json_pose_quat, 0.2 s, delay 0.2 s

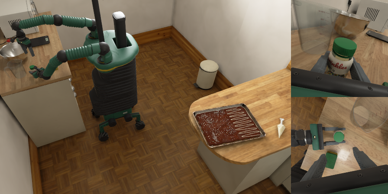R 656 -133 222, -1 0 -100, 67 -74 0, 73. L 690 -131 38, 48 -83 -29, -87 -50 0, 51. Base. Camera 281 1712 1383, -24 -63 -73, -93 36 0
{"right": {"position": [0.656, -0.133, 0.222], "rotation": [0.001, -0.933, -0.360, 0.003], "gripper": 0.073}, "left": {"position": [0.690, -0.131, 0.038], "rotation": [0.299, 0.697, -0.400, 0.515], "gripper": 0.051}, "base": [0.000, 0.000, 0.000]}

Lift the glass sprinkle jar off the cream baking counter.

{"right": {"position": [0.656, -0.131, 0.221], "rotation": [-0.002, -0.935, -0.354, 0.000]}, "left": {"position": [0.690, -0.132, 0.054], "rotation": [0.298, 0.697, -0.401, 0.515], "gripper": 0.037}}
